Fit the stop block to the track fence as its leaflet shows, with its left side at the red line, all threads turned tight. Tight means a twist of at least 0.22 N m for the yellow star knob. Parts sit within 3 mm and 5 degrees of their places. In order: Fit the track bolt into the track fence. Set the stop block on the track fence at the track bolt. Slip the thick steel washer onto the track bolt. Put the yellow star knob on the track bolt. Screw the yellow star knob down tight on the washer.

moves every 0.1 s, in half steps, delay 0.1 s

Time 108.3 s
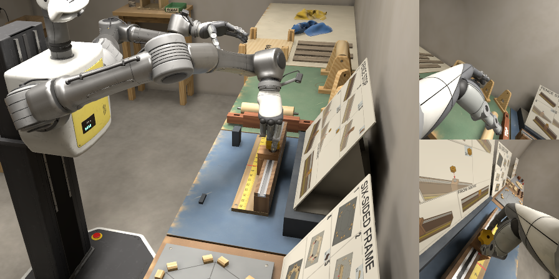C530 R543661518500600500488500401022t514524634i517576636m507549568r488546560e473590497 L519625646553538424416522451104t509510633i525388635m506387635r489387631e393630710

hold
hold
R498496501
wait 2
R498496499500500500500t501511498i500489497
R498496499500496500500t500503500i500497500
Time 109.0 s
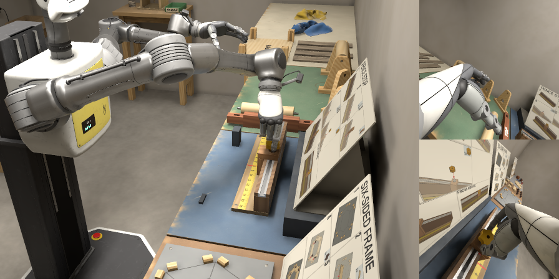C530 R543661518500600500488500401022t514524634i517576636m507549568r488546560e473590498 L519625646553538424416522451104t509510633i525388635m506387635r489387631e393630710

R496496499502482499500t500499500i500501500
R496496499502466499500
R498496499500438500500t500499500i501500500e484470457
R499496498500412500500t500499500
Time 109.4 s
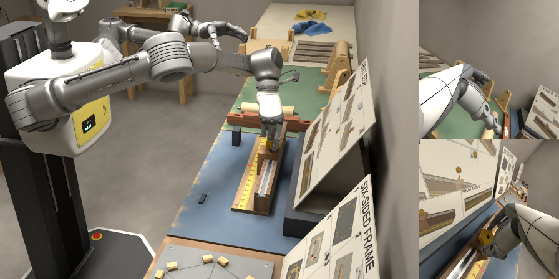C530 R543661519500600500501500400024t514523634i517578636m507549568r488546560e472588494 L519625646553538424415522451104t509510633i525388635m506387635r489387631e393630710

R498496499502400499500t499497500i500503500
R498498499502396499500t499496500i500504500e471480406
R498500499502396499500t500497500m500499502r500499502
R496500501502398499500t500499500i499501500m500499506r500499505e468504403
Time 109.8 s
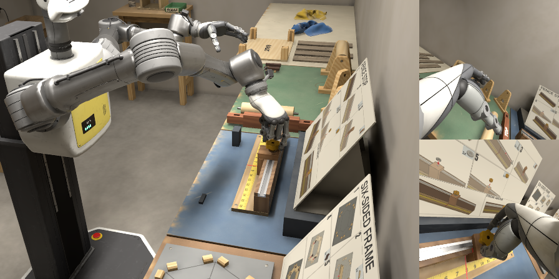C530 R543661519499600499566500425028t514520634i517581636m507549568r488546560e467581477 L519625646553538424415522451104t509510633i525388635m506387635r489387631e393630710

R496498499502396499500m500498508r501497507
R496498499502396499500m500499508r501498507e469520415
R497498497504396499500m500500506r500499505
R497498497504400501500r500500504
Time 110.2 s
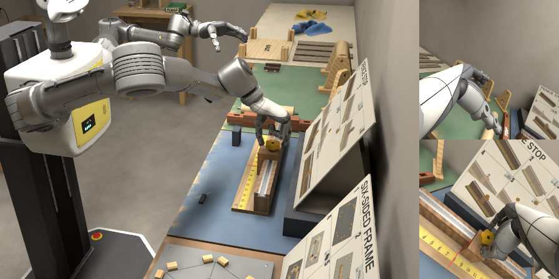C530 R543661519499600498600501493029t513519634i516582636m507546576r489543567e460583458 L519625646553538424415522451104t509510633i525388635m506387635r489387631e393630710

R499498496504408501500
R499498498504418499500m500500501
R499498498502422499500e514576474
R498498499500418500500e529624476
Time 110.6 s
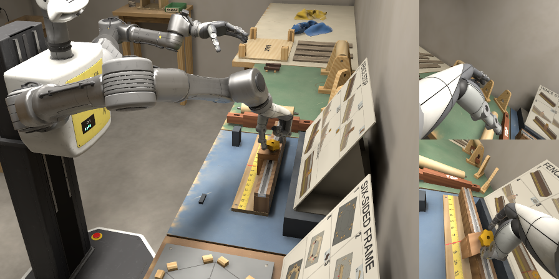C530 R543661519500600499581500559029t513519634i516582636m507547579r489543571e457587449 L519625646553538424416522451104t509510633i525388635m506387635r489387631e393630710

R497500495502416501500
R497500495502434501500
R494498502502456501500
R494498502501478502500
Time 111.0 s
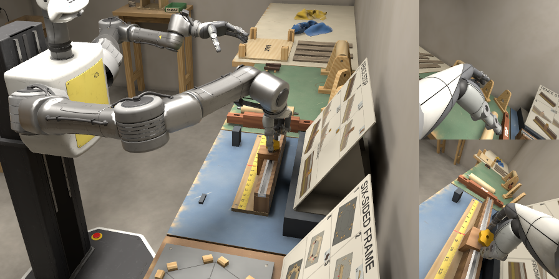C530 R543661519501600500537500593029t513519634i516582636m507547580r489543571e462607447 L519625646553538425415522451104t509510633i525388635m506387635r489387631e393630710

hold
hold
hold
hold
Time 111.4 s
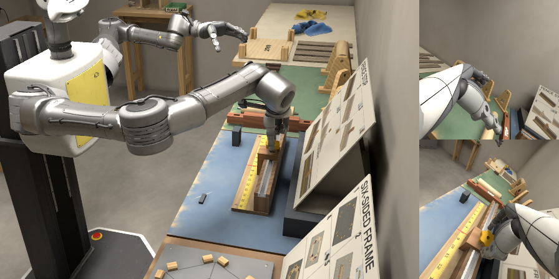C530 R542661519500600500528500596029t513519634i516582636m507547580r489543571e464609449 L519625646553538424416522451104t509510633i525388635m506387635r489387631e393630710

hold
hold
R498500499
hold
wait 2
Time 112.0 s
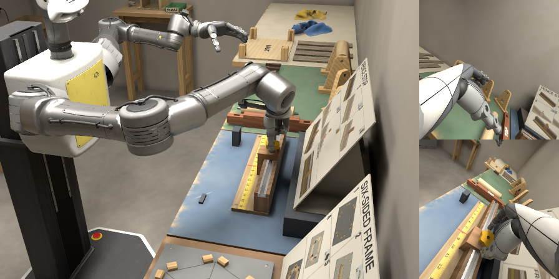C530 R543661519500600500528500596029t513519634i516582636m507547580r489543571e464610449 L519625646553538424416522451104t509510633i525388635m506387635r489387631e393630710

R499498498t501504500i500495499
R499500498t501505500i500493499
Rt501505500i500494500
Rt500499500i500496500
R498498499t500506499i500495499
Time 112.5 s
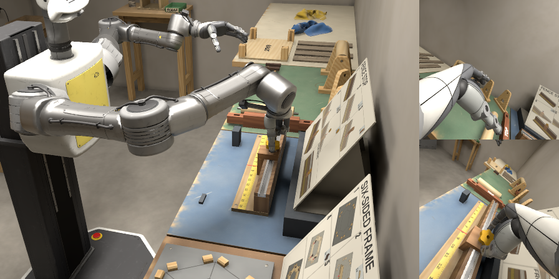C530 R543661519500600500528500596024t514522634i516577636m507547580r489543571e464610449 L519625646553538424416522451104t509510633i525388635m506387635r489387631e393630710

Rt501521495i502482495m500500497r500501497
Rt503534490i504470489r500500497
Rt503536488i505467487m500500496r500500497
Rt504537488i506466487m500500497r500500497
Rt503536488m500500497r500500497
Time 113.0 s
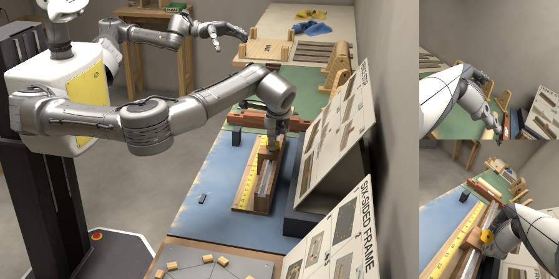C530 R543661519500600500528500596020t514524634i516575635m507547576r489544568e464610449 L519625646553538424416522451104t509510633i525388635m506387635r489387631e393630710

Rt503536487m500500497r500500497
Rt503536487m500500497r500501497
R498498499500504500500t503536487m500500497r500501497
R498498499500522500500t503536487m500500497r500501497
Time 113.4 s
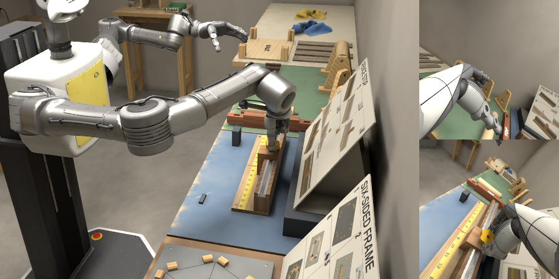C530 R543661519500600500528500596020t514525634i516575635m507547572r489544564e464610449 L519625646553538424416522451104t509510633i525388635m506387635r489387631e393630710

R498498501499540498500t503536487m500501497
R498498499499548498500t503536487r500501498
R498496499502550499500t503536487m500501498
R498496499502552499500t503536487m500501499r500502499
